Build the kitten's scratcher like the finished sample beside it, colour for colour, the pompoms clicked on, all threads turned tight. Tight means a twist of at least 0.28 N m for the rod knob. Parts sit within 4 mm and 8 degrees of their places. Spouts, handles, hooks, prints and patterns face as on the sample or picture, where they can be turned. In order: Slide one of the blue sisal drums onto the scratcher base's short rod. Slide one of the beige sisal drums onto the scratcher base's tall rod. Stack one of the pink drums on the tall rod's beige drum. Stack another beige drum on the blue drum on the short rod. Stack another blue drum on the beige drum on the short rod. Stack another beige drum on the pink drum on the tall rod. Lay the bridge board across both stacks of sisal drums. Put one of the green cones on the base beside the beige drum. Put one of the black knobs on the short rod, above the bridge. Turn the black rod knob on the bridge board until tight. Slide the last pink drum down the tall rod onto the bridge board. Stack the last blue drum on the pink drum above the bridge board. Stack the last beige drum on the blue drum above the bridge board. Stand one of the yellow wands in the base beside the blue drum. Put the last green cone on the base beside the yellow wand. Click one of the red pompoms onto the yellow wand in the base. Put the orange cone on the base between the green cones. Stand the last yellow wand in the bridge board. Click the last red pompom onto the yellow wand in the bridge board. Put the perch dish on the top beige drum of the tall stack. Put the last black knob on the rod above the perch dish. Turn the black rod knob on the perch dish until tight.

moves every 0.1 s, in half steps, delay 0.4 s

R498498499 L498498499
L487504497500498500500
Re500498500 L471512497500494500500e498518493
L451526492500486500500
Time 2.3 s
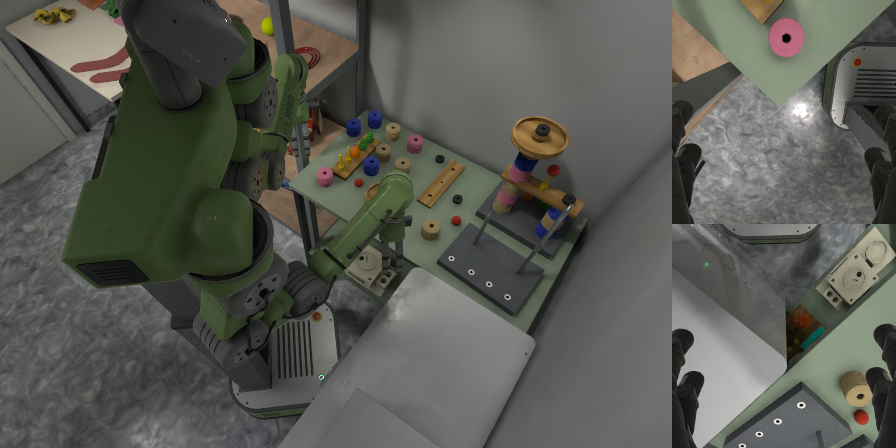C557 R525744392500600500489500599126t518426647i518574647m482574647r482426647e472697339 L460738492500600500511500401126t518574647i518426647m482426647r482574647e444694420

L435540489500478500500
L423548492500470500500
L416552502500466500500
L414550511502466501500
R498500499 L412550517502466501500
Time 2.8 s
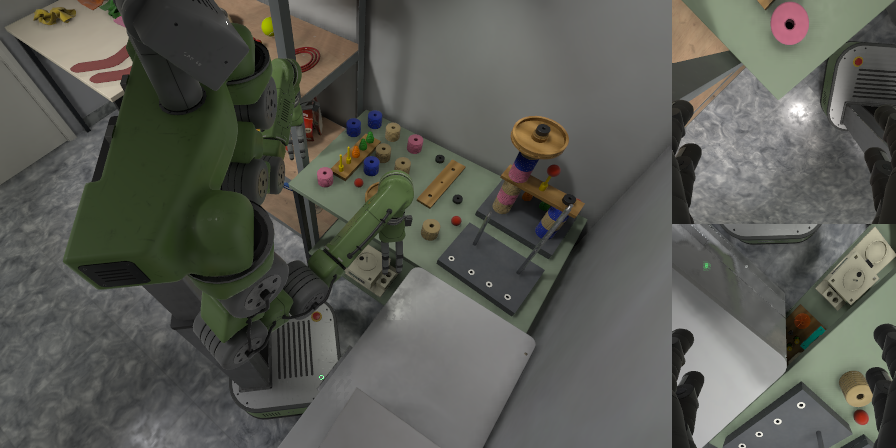C557 R525744392500600500489500599126t518426647i518574647m482574647r482426647e472697339 L453741492500600500518500402126t518574647i518426647m482426647r482574647e444697418

L416548518502468501500
L421544519500468503500
L433536514500474503500
L450526510502482501500e494504519
L471516504502490501500
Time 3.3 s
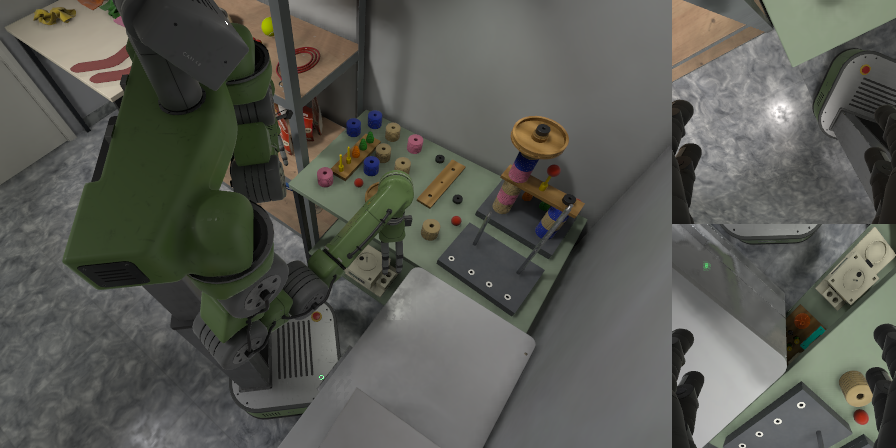C557 R525744392500600500489500599126t518426647i518574647m482574647r482426647e472697339 L434753493501600500543500410126t518574647i518426647m482426647r482574647e445705418

L487506500
hold
L498498499500500500500
hold
L498498499
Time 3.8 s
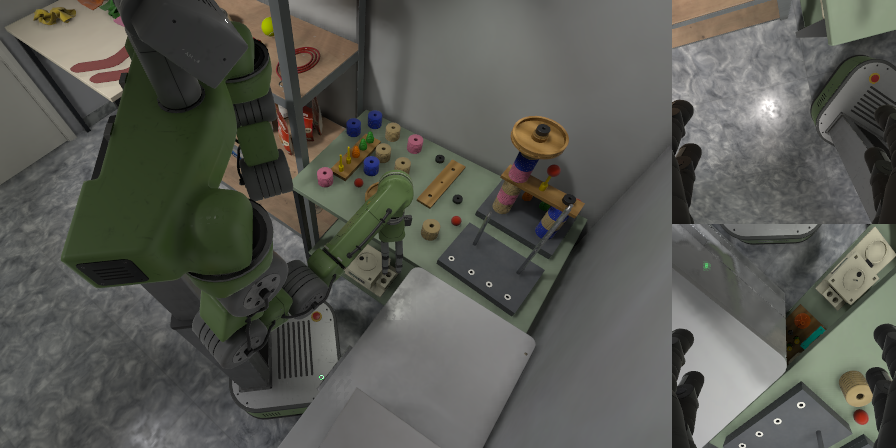C557 R525744392500600500489500599126t518426647i518574647m482574647r482426647e472696339 L419762497500600500560500420126t518574647i518426647m482426647r482574647e444707424

hold
hold
hold
L500498497
hold
L498498496
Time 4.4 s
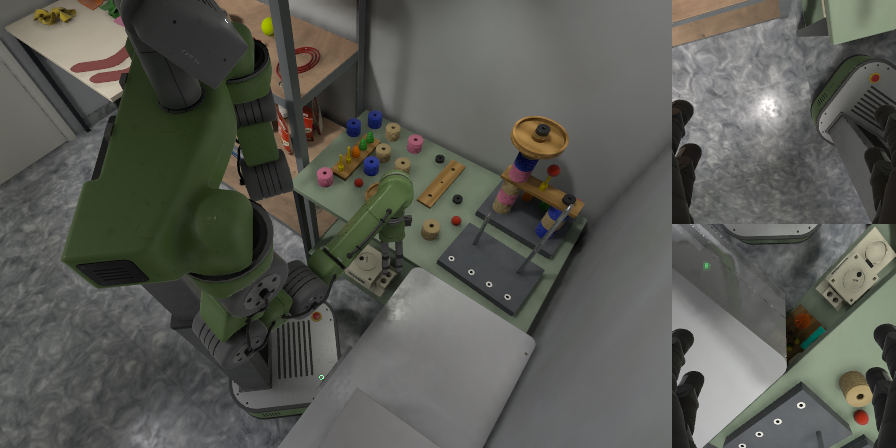C557 R525744392500600500489500599126t518426647i518574647m482574647r482426647e472696339 L419762497500600500561500420126t518574647i518426647m482426647r482574647e444707424

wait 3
B500501504
B501502512
B502503521
B503503529
B503505536
B504506543
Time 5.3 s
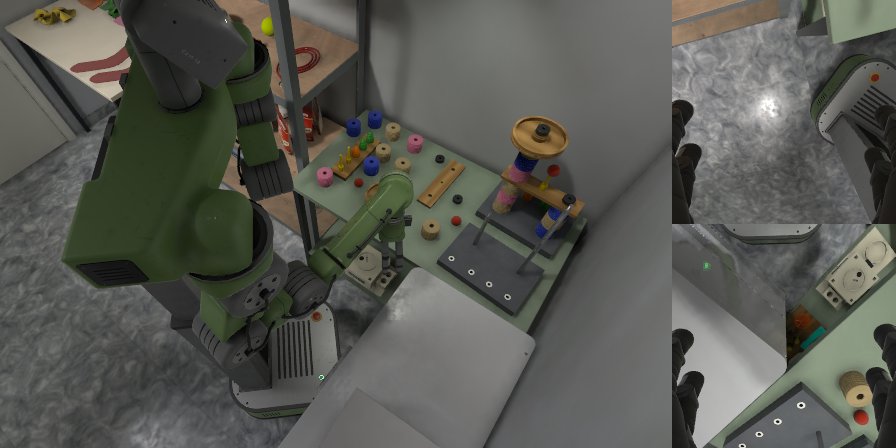C557 R525744392500600500488500599126t518426647i518574647m482574647r482426647e472696339 L418762496500600500561500421126t518574647i518426647m482426647r482574647e444707424

B504507550
B505508557
B505509564
B506510569
B506510574
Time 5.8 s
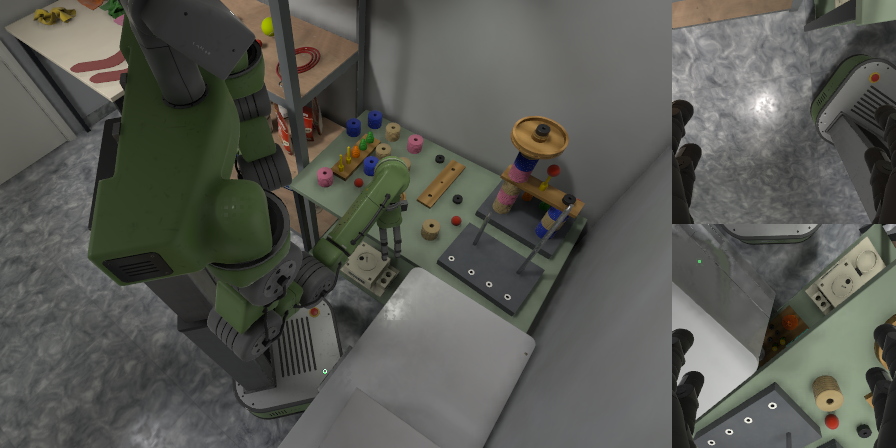C557 R523744405500600500478500597126t518426647i518574647m482574647r482426647e476696346 L406762497500600500569500428126t518574647i518426647m482426647r482574647e439707428

B507511578
B507511582
B507512585
B507513587
B507513588
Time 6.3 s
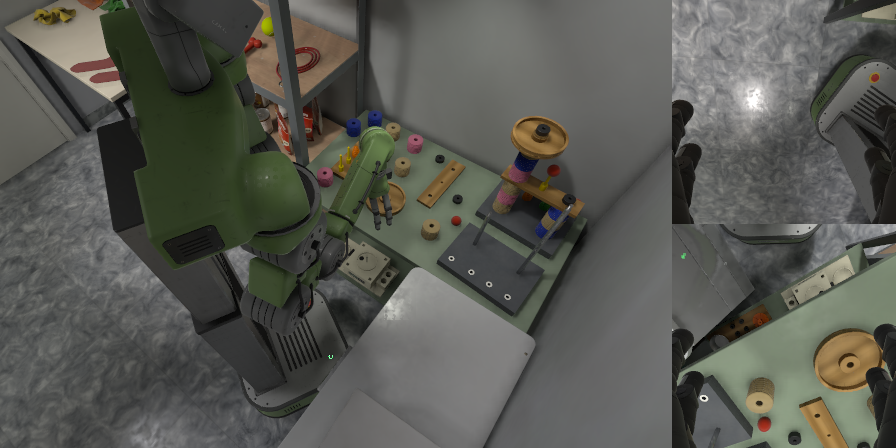C557 R514744430500600500456500590126t518426647i518574647m482574647r482426647e482696362 L379762493500600500584500445126t518574647i518426647m482426647r482574647e427707433

B507512588
B507512588
B507512587
B507512586
L501498498 B507512583
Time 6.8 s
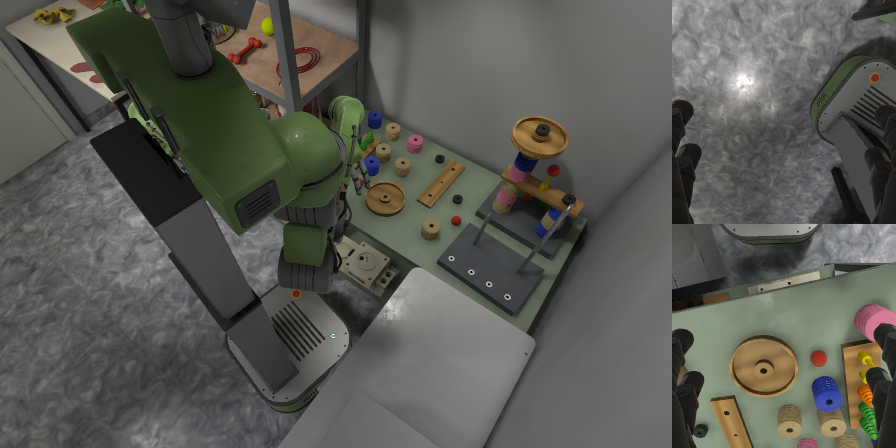C557 R497744456500600500433500575126t518426647i518574647m482574647r482426647e484696384 L351762481500600500595500470126t518574647i518426647m482426647r482574647e411707436

B507512579
B506511576
B505510571
B505509565
B505508559
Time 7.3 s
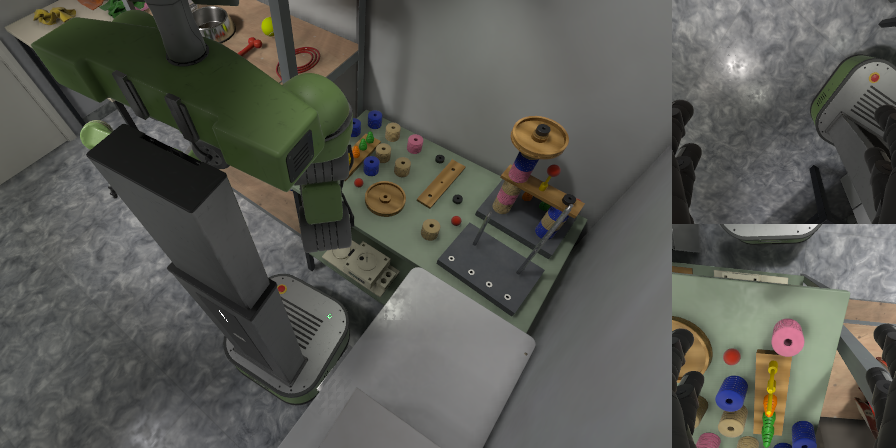C557 R467744481500600500412500548126t518426647i518574647m482574647r482426647e480696407 L321762455500600500600500503126t518574647i518426647m482426647r482574647e394707433

B505507554
B504506546
B503505538
B503504531
B502504524
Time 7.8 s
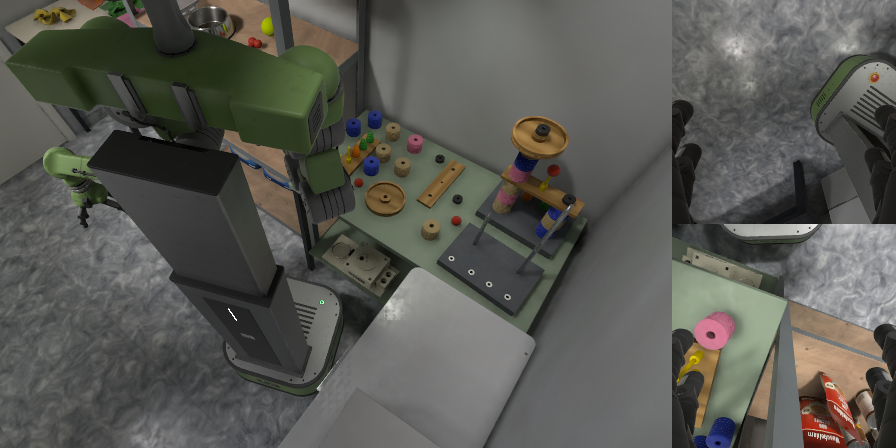C557 R440744492500600500403500525126t518426647i518574647m482574647r482426647e471696423 L305762431500600500596500528126t518574647i518426647m482426647r482574647e381707428

B502502515
hold
hold
hold
hold
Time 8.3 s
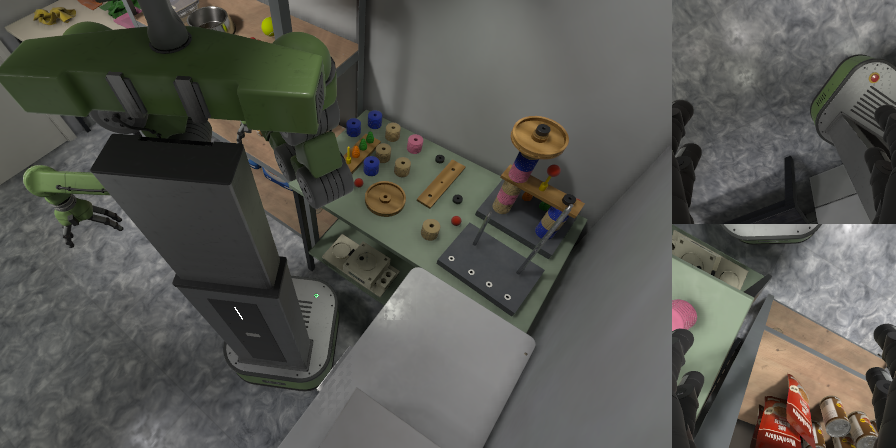C557 R426744495500600500401500513126t518426647i518574647m482574647r482426647e465696431 L300762417500600500592500540126t518574647i518426647m482426647r482574647e375707424

hold
hold
R519506506t500505500i500495500m500495500r500505500
R543514511502502501500t500510500i500490500m500490500r500510500
R570520504506506500500t500511500i500489500m500489500r500511500
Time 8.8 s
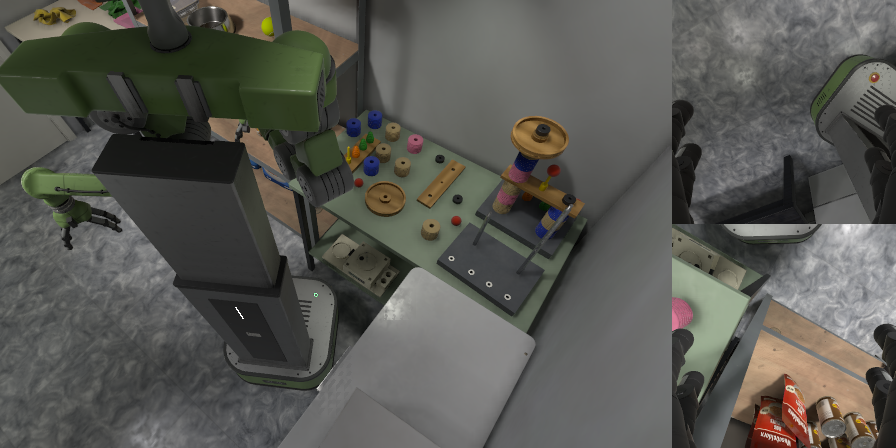C557 R425744496500600500401500511126t518426647i518574647m482574647r482426647e465696431 L299762416500600500591500541126t518574647i518426647m482426647r482574647e375707423

R588522496510510498500t500509500i500489500m500489500r500511500
R600526488513512498500t500507500i500489500m500489500r500511500
R604526486513514498500t500505500i500489500m500489500r500511500
R606526493514516496500t500505500i500489500m500489500r500511500
R604524502514516496500t500506500i500489500m500489500r500511500
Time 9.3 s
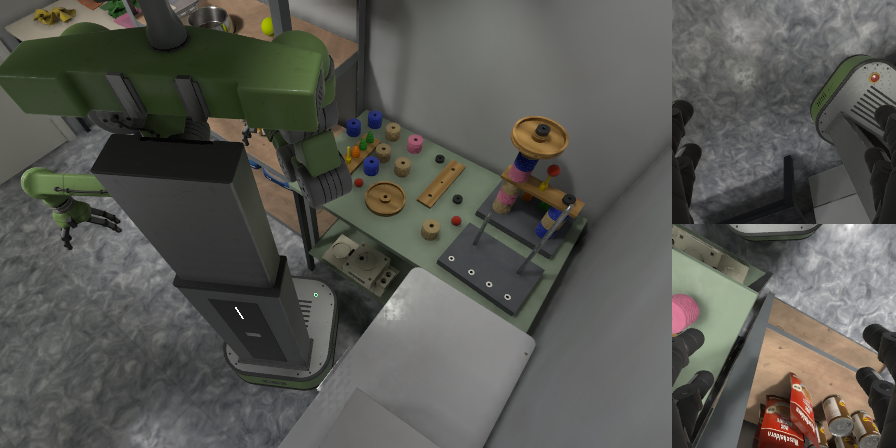C557 R432747497500600501401500513112t518436647i518564647m482564647r482436647e468698429 L299762416500600500591500541126t518574647i518426647m482426647r482574647e375707423

R602526516514514493500t500508500i500490500m500490500r500510500
R600526530514514493500t500509500i500496500m500496500r500504500e505510485
R594526547514514493500t500509500i500497500m500497500r500503500e501506508
R587526558512516495500t500500499i500495499m500495499r500505499
R576526571514516493500t500512498i500475495m500475495r500525495
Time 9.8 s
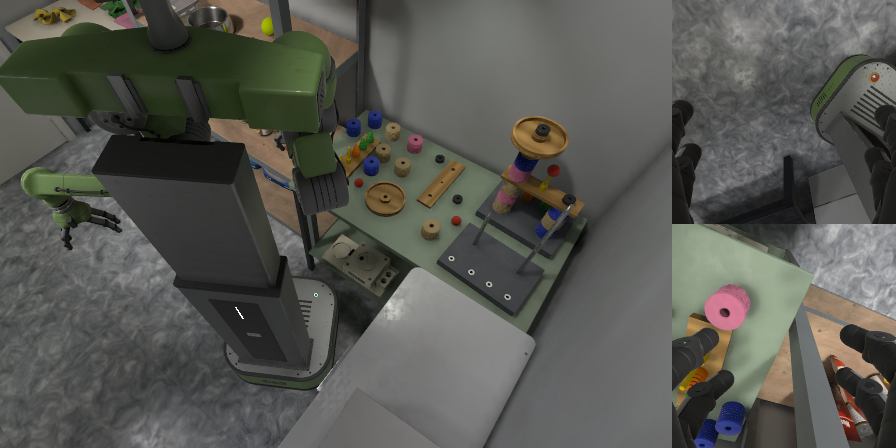C557 R458753496502599512403499525085t518446647i518547647m482547647r482453647e476704415 L299762415500600500591500541126t518574647i518426647m482426647r482574647e375707423

R569524580514514493500t500501500i500500499m500500499r500500499
R561524586514514493500t500502500i500507501m500507501r500493501
R554524591514514493500
R547526596514514493500
R542528596514514493500
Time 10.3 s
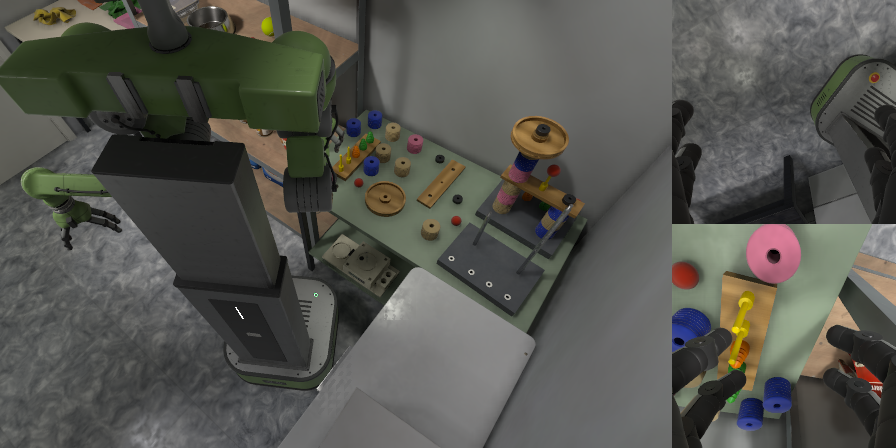C557 R481760508509597522407500537061t518457646i518534646m482534646r482466646e476706418 L299762415500600500591500541126t518574647i518426647m482426647r482574647e375707423

R536530597515516492500
R530534597512514492500
R523540590510510495500
R519544579
R511544554504502498500
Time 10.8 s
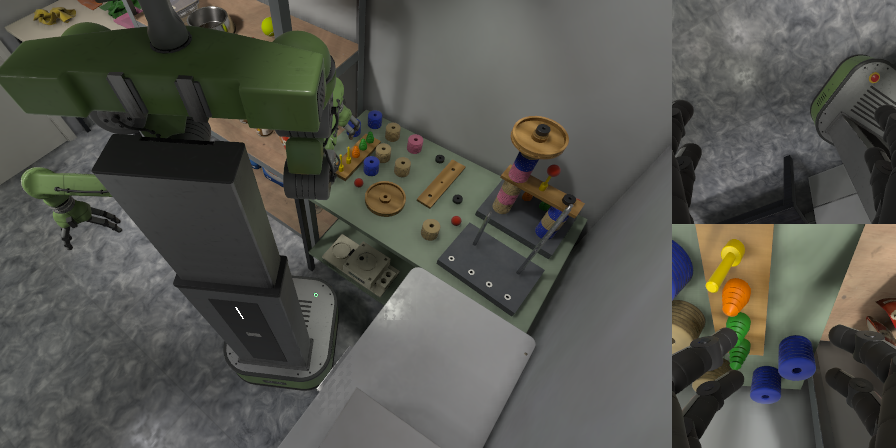C557 R495767532517594531413500549066t518459646i518541647m482541647r482459647e478708436 L299762416500600500591500541126t518574647i518426647m482426647r482574647e375707423

R505536531
R500522513
hold
hold
hold
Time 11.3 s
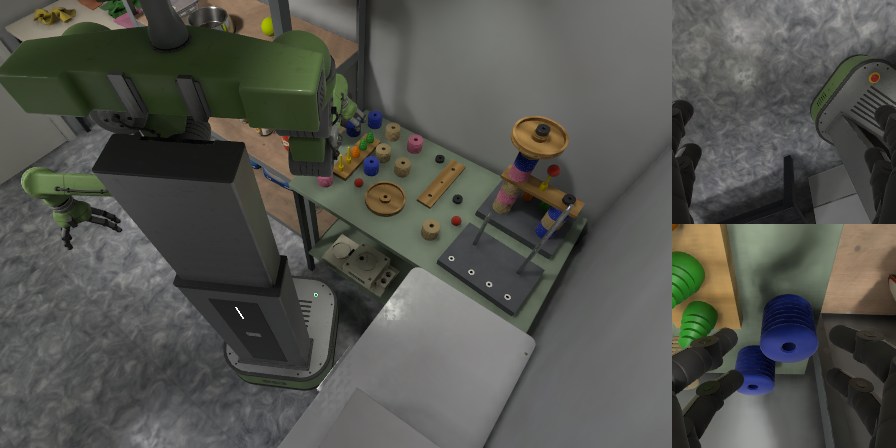C557 R502778553523591535417500555066t518459646i518541647m482541647r482459647e480706455 L299762416500600500591500541126t518574647i518426647m482426647r482574647e375707423

hold
hold
R501518498
R503536497
R503546497
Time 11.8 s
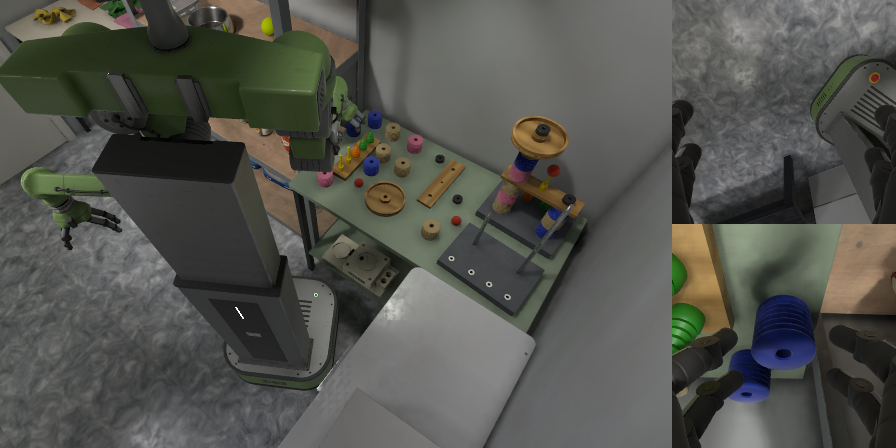C557 R501781554524591535417500555066t518459646i518541647m482541647r482459647e480705458 L299762416500600500591500541126t518574647i518426647m482426647r482574647e375707423

R501540498
R500524497
hold
hold
hold
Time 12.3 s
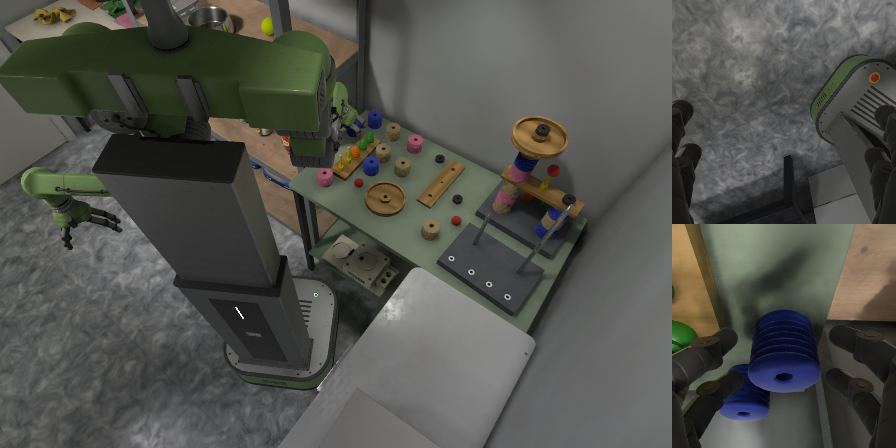C557 R502788554524591535417500555066t518459646i518541647m482541647r482459647e481706459 L299762416500600500591500541126t518574647i518426647m482426647r482574647e375707423

hold
hold
hold
hold
hold
R501500498t500506500i500494500m500494500r500506500
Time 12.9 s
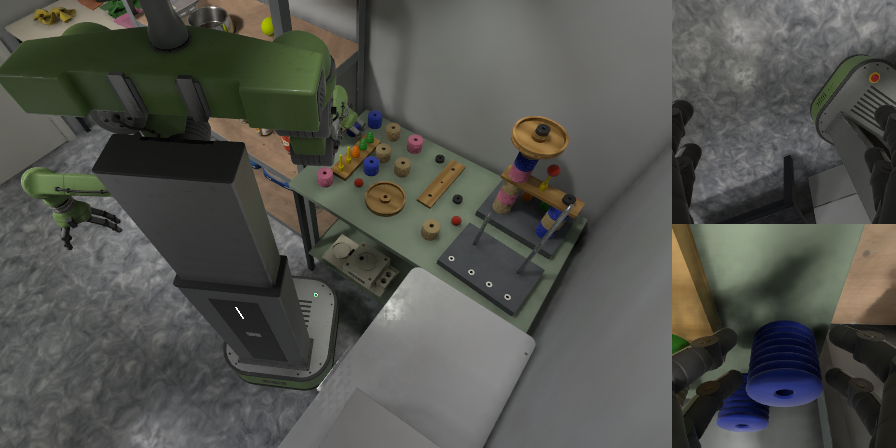C557 R502790554524591535417500555066t518459646i518541647m482541647r482459647e481706460 L299762416500600500591500541126t518574647i518426647m482426647r482574647e375707423

Rt500511500i500489500m500489500r500511500
Rt500512500i500488500m500488500r500512500
R501500498t500502500i500496499m500496499r500504499
Rt500502499i500494498m500491498r500508498
Rt500505498i500490497m500486496r500514496
Ri500490498m500485497r500515497
R500492497t500504499m500485497r500515497
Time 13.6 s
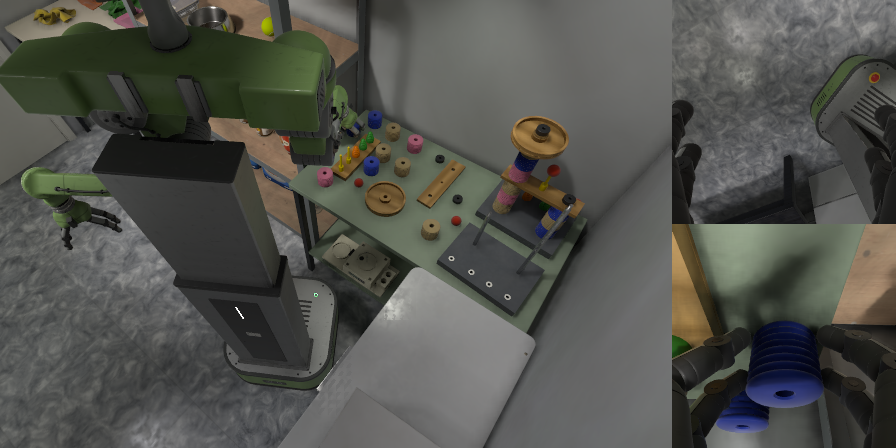C557 R502790554524591535417500555045t518470646i518531647m482535647r482465647e481706460 L299762416500600500591500541126t518574647i518426647m482426647r482574647e375707423

R501468496
R507444492i500499500
R520426477500504500500
R534420460500510500500
R549424442500516500500
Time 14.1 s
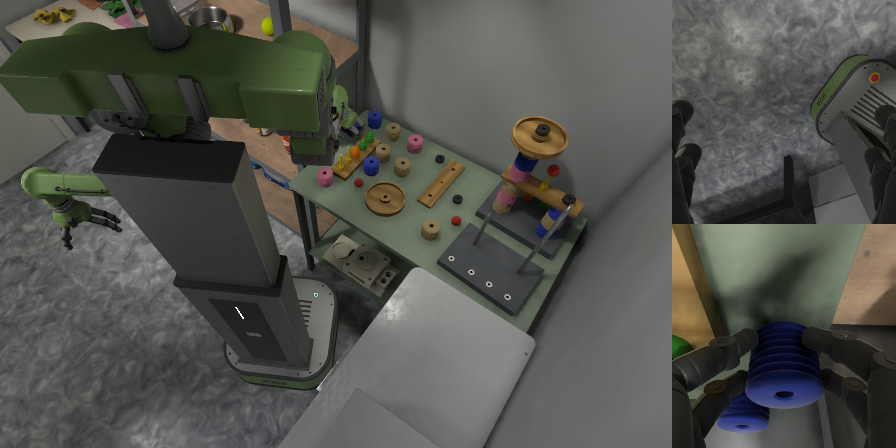C557 R502790554524591535417500555030t518475644i518520644m482534646r482466646e481706460 L299762416500600500591500541126t518574647i518426647m482426647r482574647e375707423

R560434430500520500500
R566446422500520500500e508500441 Le500502500
R569452419500520500500
R569460417498522499500
R568464414498522499500
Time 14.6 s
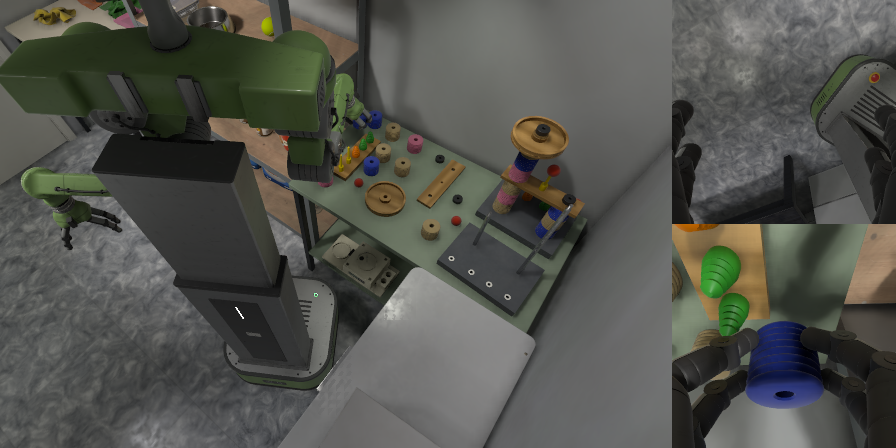C557 R509771545526590534421500561029t518475644i518520644m482534646r482466646e482707450 L299762416500600500591500541126t518574647i518426647m482426647r482574647e375707423

R570466412498522499500
R570468409498522499500
R570468409498522499500
R570470409500522500500
R570470409500522500500
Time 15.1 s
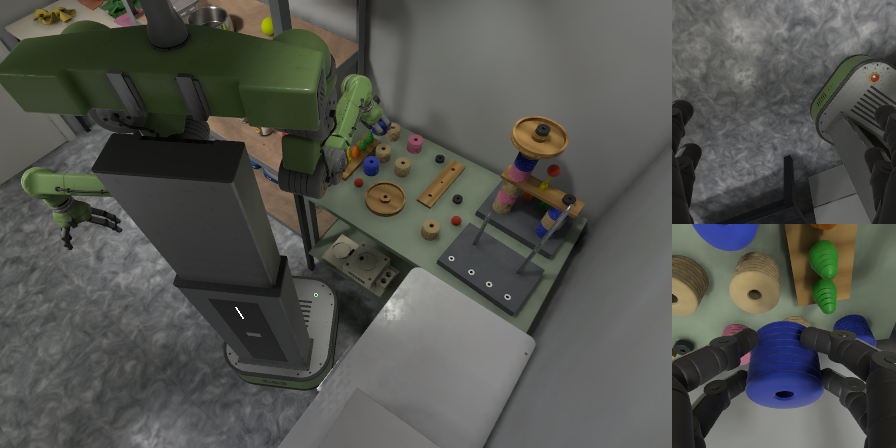C557 R527760525531590529433499574029t518475644i518520644m482534646r482466646e483708435 L299762416500600500591500541126t518574647i518426647m482426647r482574647e375708423

R568472408498522499500
R567474410498520499500
R567474410498520499500
R567474407498522499500
R567472407498522499500
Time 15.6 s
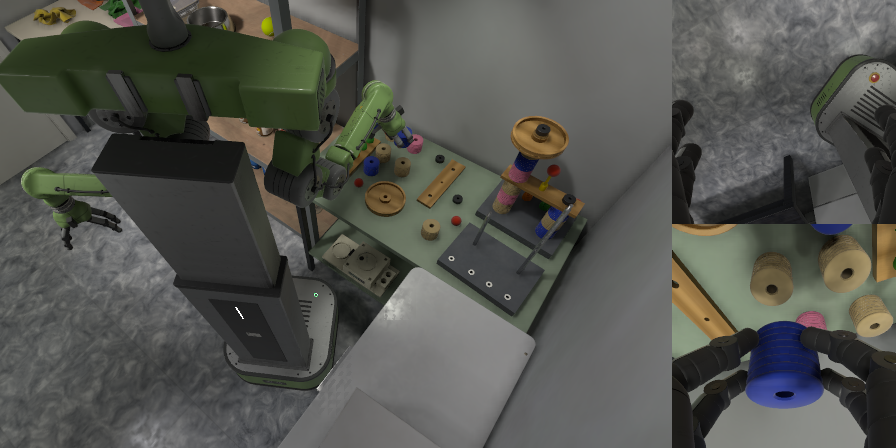C557 R544752502536590523448499585029t518475644i518520644m482534646r482466646e482708423 L299762416500600500591500541126t518574647i518426647m482426647r482574647e375708423

R565474406497522500500
R565472408498522499500
R564474407498522499500
R562474406498522499500
R562472406498522499500
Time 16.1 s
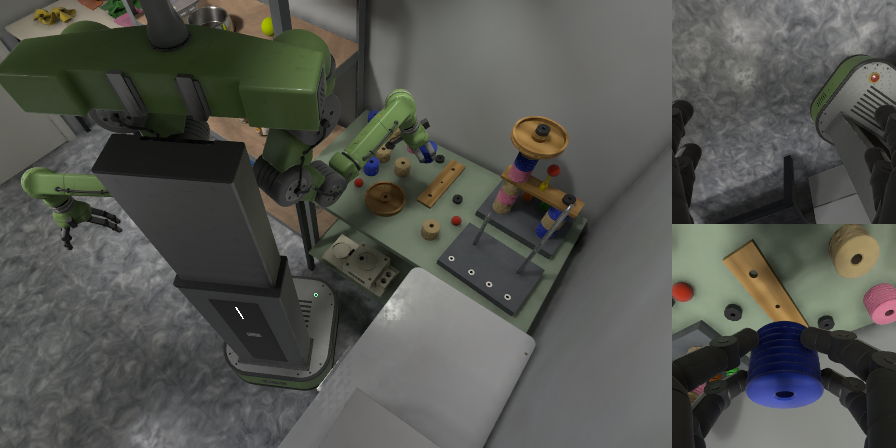C557 R561745479540590516464499593029t518475644i518520644m482534646r482466646e481707418 L299762415500600500591500541126t518574647i518426647m482426647r482574647e375708423

R559472406500520500500
R559472406500520500500
R559472406497522500500
R558474405497522500500
R555476405498520499500
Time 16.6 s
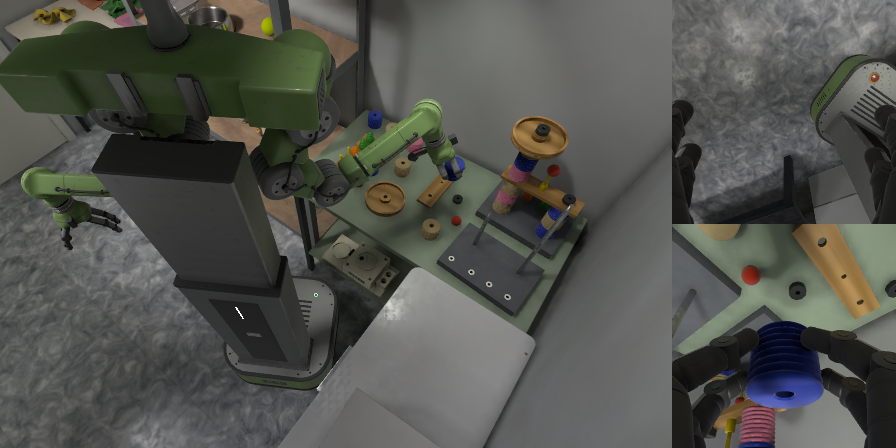C557 R577739455542590508482499598029t518475644i518520644m482534646r482466646e484705417 L299762415500600500591500541126t518574647i518426647m482426647r482574647e375708423

R552478408498520499500
R545486420498516499500
R530506444500510500500
R515522468
R505516488498502499500
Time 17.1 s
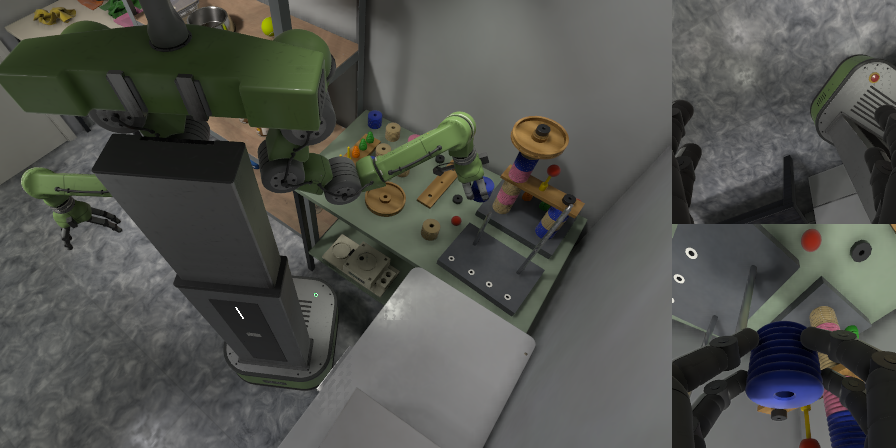C557 R592732431543590501499499600029t518475644i518520644m482534646r482466646e493702416 L299762415500600500591500541126t518574647i518426647m482426647r482574647e375708423

hold
hold
R497500500
hold
hold
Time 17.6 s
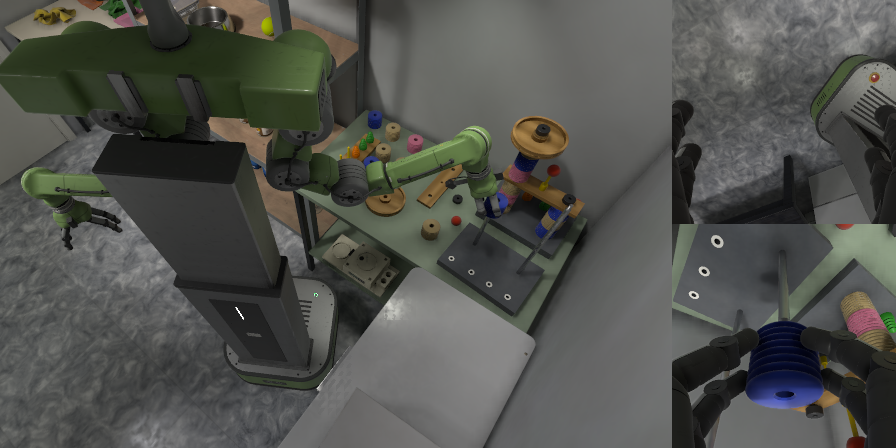C557 R598734420543590498506500600029t518475644i518520644m482534646r482466646e498702415 L299762415500600500591500541126t518574647i518426647m482426647r482574647e375708423

hold
R497500500
hold
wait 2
R500510500
R500522500
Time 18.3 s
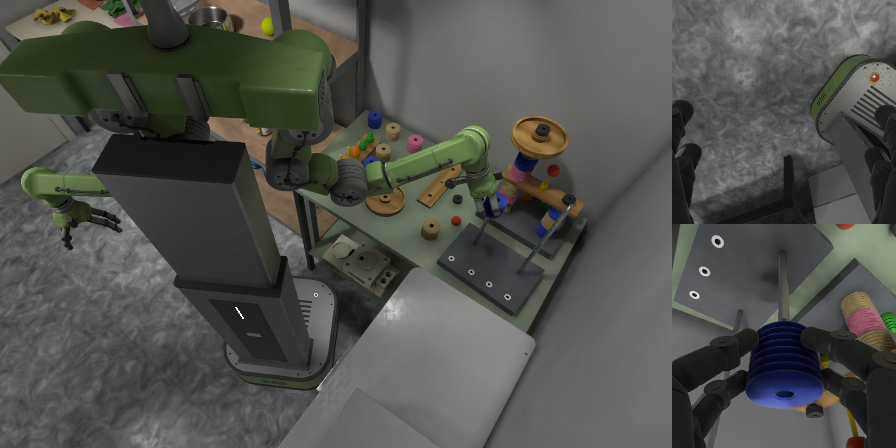C557 R597734420543590498506500600029t518475644i518520644m482534646r482466646e498702415 L299762415500600500591500541126t518574647i518426647m482426647r482574647e375708423

R498532499
R498536499
R498548499
R500560500
R500578500
R500592500
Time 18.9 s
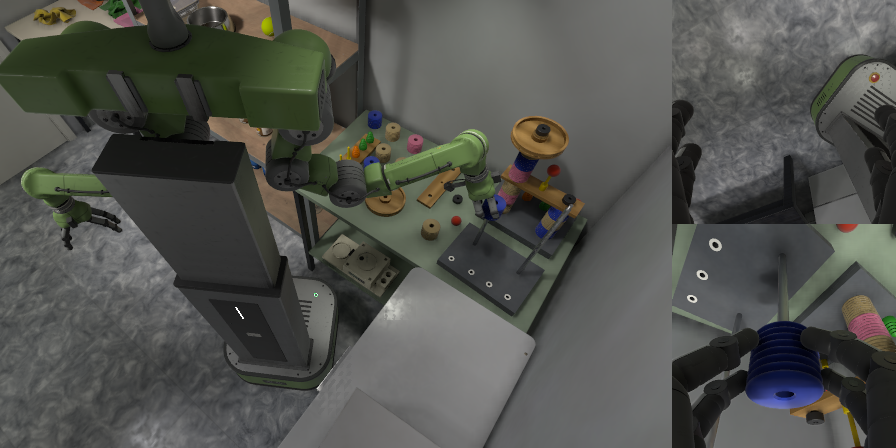C557 R597738420543590498506500600029t518475644i518520644m482534646r482466646e497704415 L299762415500600500591500541126t518574647i518426647m482426647r482574647e375708423

R498602499
R498602499
R498598499
R497590500
R497570500
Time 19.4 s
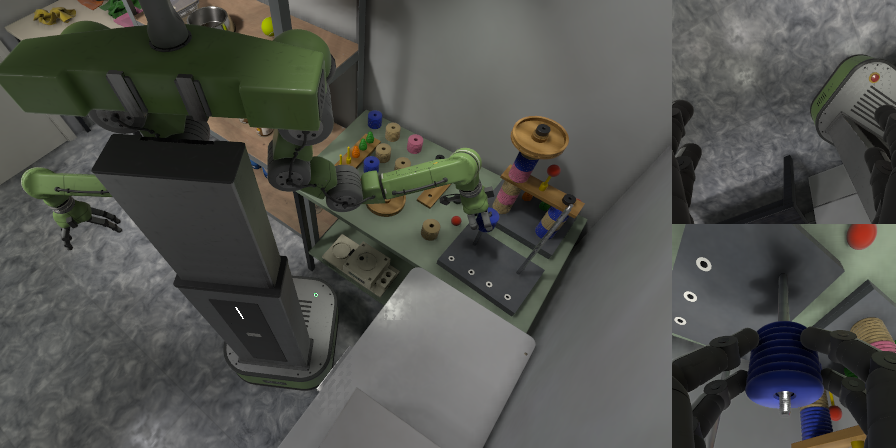C557 R597756420542591497506500600029t518475644i518520644m482534646r482466646e495709415 L299762415500600500591500541126t518574647i518426647m482426647r482574647e375708423

R500548500
R500524500
R500508500
hold
hold
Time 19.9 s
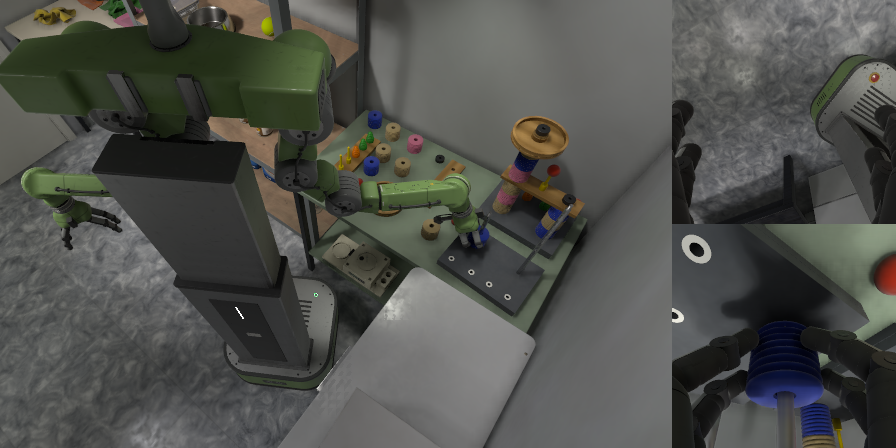C557 R597779420542591498506500600029t518475644i518520644m482534646r482466646e494714414 L299762415500600500591500541126t518574647i518426647m482426647r482574647e375708423

R498498499t500499501i500502501m500487498r500513498
Rt500493501i500510501m500495499r500505499
Rt500487502i500518502m500504500r500496500
R500498500t500486501i500518502m500507500r500493500
Rm500507500r500493500
Rm500504500r500496500
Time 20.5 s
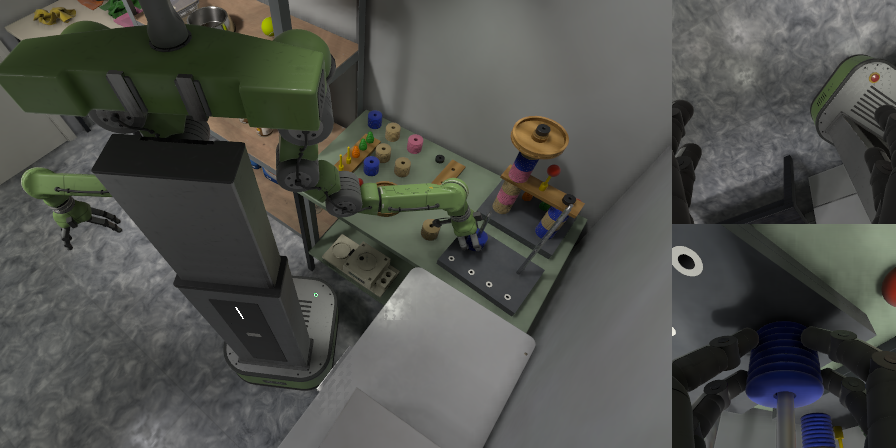C557 R597783420543590498506500600031t518474645i518521644m482534646r482466646e495714415 L299762415500600500591500541126t518574647i518426647m482426647r482574647e375708423

R497496500
R492480501
R482462503500502500500
R469446505500510500500
R458442509500518500500
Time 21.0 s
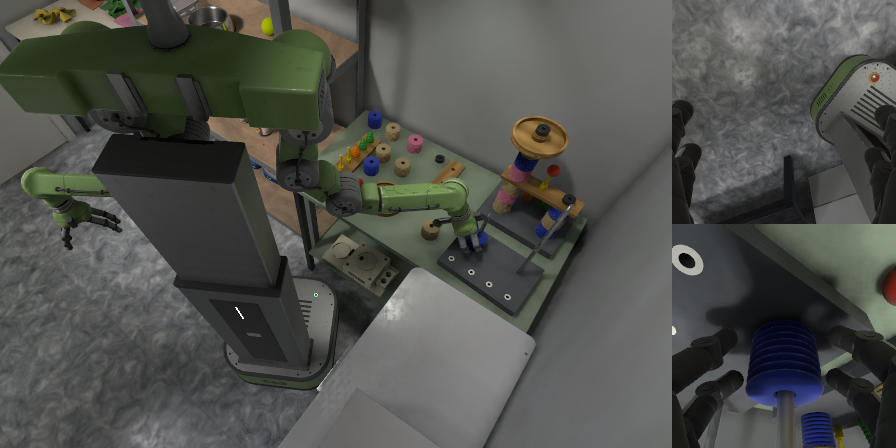C557 R597782420543590498506500600065t518459646i518540647m482541646r482459646e495714415 L299762415500600500591500541126t518574647i518426647m482426647r482574647e375708423

R448454521500528500500
R437474533500536500500
R435494542499540502500
R434506546500540503500
R437516546502540501500
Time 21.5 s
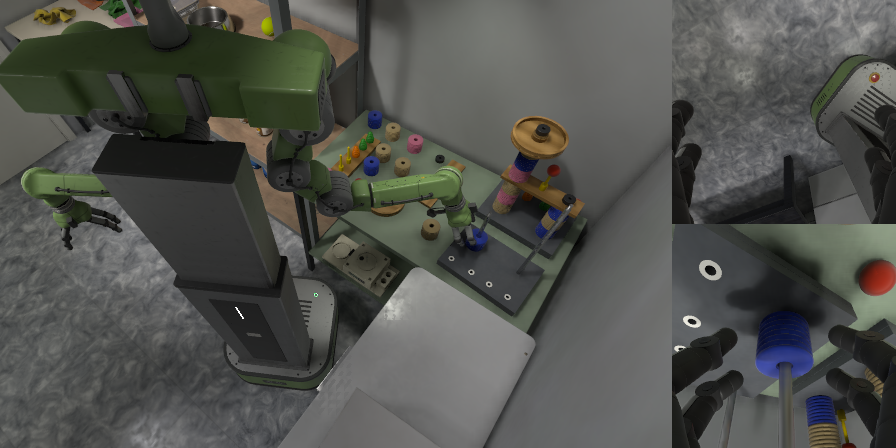C557 R590771422543590494514500599066t518459646i518540647m482541646r482459646e488713414 L299762415500600500591500541126t518574647i518426647m482426647r482574647e375708423

R438524545500540500500
R444532541500538500500
R452538535502536501500
R466538524502530501500
R484532513502522501500
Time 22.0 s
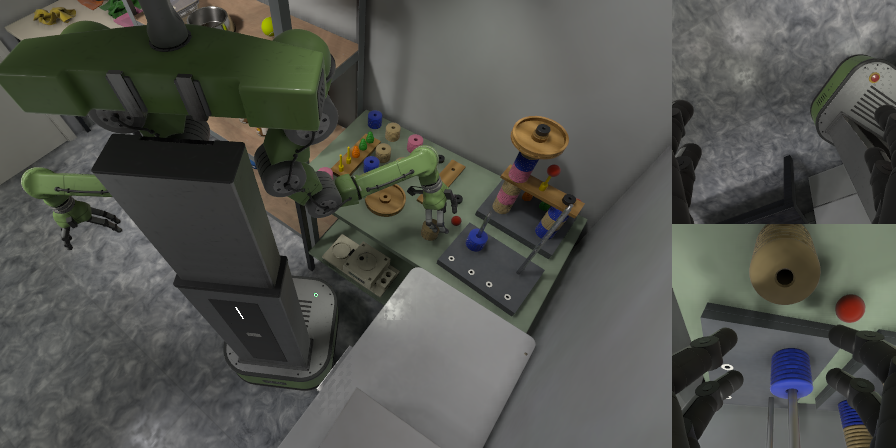C557 R573772432538590480548500588066t518459646i518540647m482541646r482459646e480714414 L299762415500600500591500541126t518574647i518426647m482426647r482574647e375708423

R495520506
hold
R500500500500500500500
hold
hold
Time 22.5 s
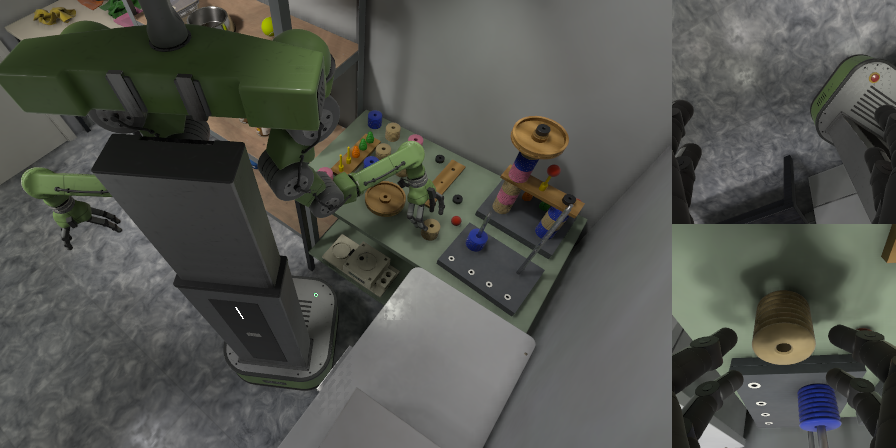C557 R564780439531590471569500573066t518459646i518540647m482541646r482459646e480715415 L299762415500600500591500541126t518574647i518426647m482426647r482574647e375708423

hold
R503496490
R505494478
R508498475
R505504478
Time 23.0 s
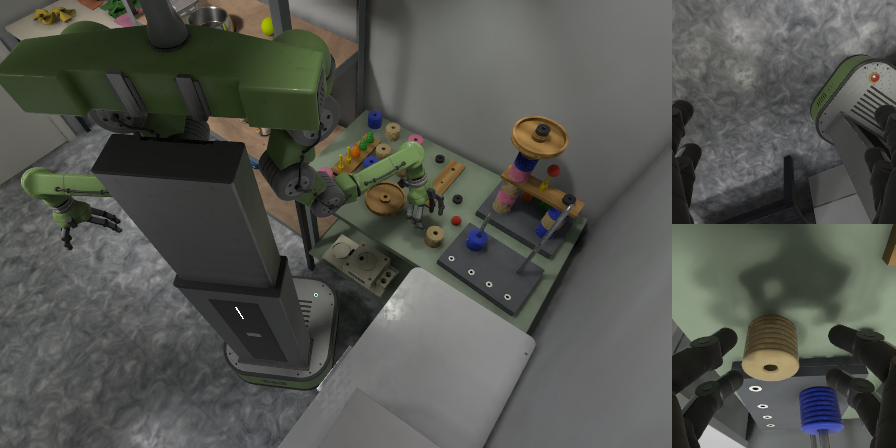C557 R564780439531590471569500572066t518459646i518540647m482541646r482459646e481715415 L299762415500600500591500541126t518574647i518426647m482426647r482574647e375708423

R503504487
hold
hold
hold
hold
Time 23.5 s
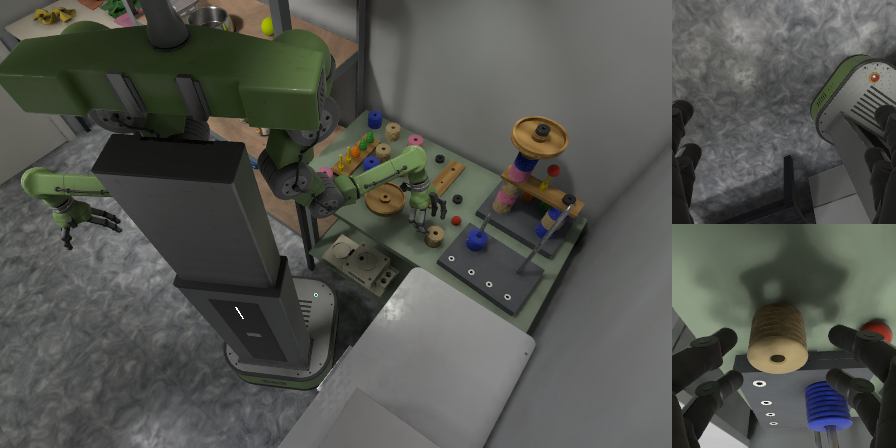C557 R565780434531591471569500572066t518459646i518540647m482541646r482459646e480715415 L299762415500600500591500541126t518574647i518426647m482426647r482574647e375708423

R503500490
R507500482
R506500484
hold
hold
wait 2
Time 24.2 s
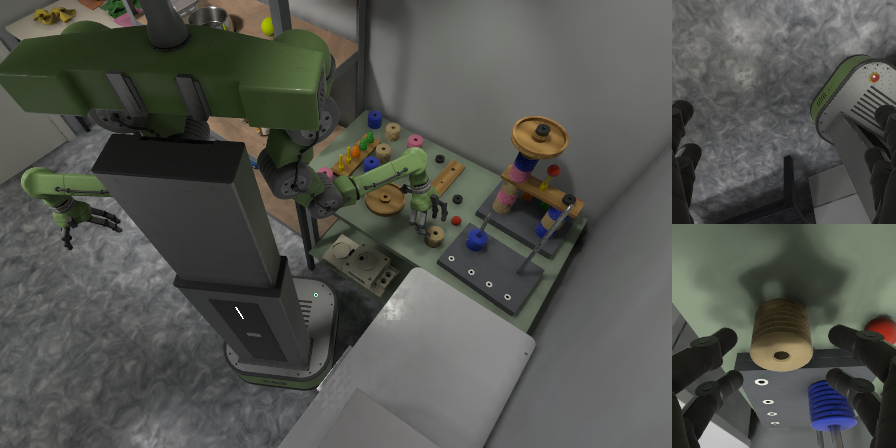C557 R566781432531590471569500572066t518459646i518540647m482541646r482459646e479715414 L299762415500600500591500541126t518574647i518426647m482426647r482574647e375708423

hold
hold
R502500501
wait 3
R498518499
R498538499
R498548499
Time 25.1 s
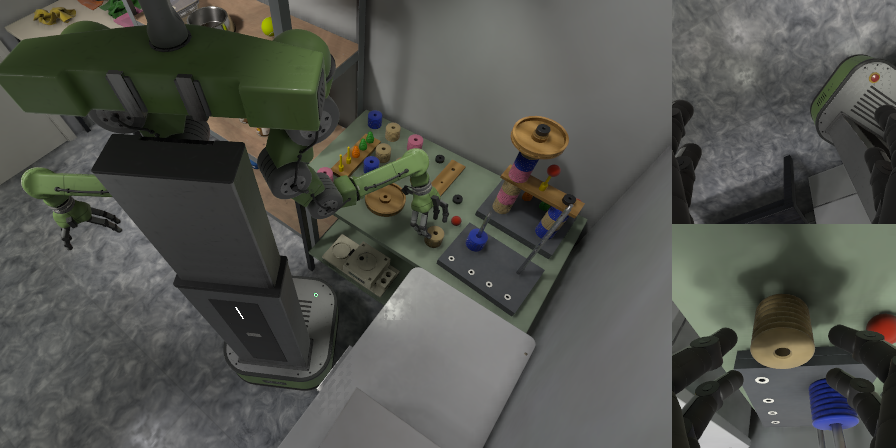C557 R567781432531590471569500572066t518459646i518540647m482541646r482459646e480715414 L299762415500600500591500541126t518574647i518426647m482426647r482574647e375708423

R501542498
R500526500
R500510500
hold
hold
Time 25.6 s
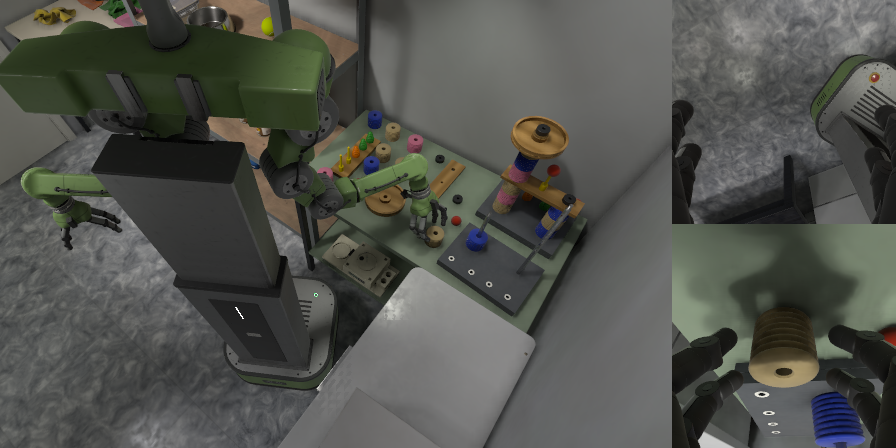C557 R567787432531590471569500572066t518459646i518540647m482541646r482459646e480717415 L299762415500600500591500541126t518574647i518426647m482426647r482574647e375708423

R498500499t500503500i500497500m500497500r500503500
R500502500t500509500i500492500m500492500r500509500
Rt500512500i500488500m500488500r500512500
Rt500501500i500498500m500498500r500502500
Rt500501500i500496499m500495499r500505499
Rt500503499i500492498m500489498r500510498
